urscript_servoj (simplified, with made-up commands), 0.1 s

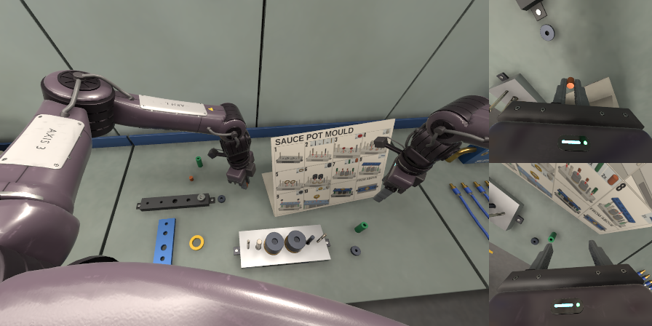R joints 108 51 -129 90 -65 11 65, 510 -331 1033, 0 0 -100, 89 -45 0, 71. L joints 86 28 -114 88 -57 3 50, 485 91 950, -3 -16 -99, 98 -18 0, 15. Torso joints 882. Base. Camera 128 15 1583, 57 13 -81, 21 -98 0
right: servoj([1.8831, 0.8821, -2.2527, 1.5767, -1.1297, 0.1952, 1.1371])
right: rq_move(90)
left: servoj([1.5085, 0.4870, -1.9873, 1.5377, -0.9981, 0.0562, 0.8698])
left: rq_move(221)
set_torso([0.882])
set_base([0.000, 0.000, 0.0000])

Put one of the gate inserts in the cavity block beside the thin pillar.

right: servoj([1.8763, 0.8789, -2.2538, 1.5719, -1.1235, 0.1931, 1.1367])
left: servoj([1.5429, 0.5318, -1.9567, 1.7207, -1.0437, 0.0049, 0.9715])
left: rq_move(238)
set_torso([0.884])
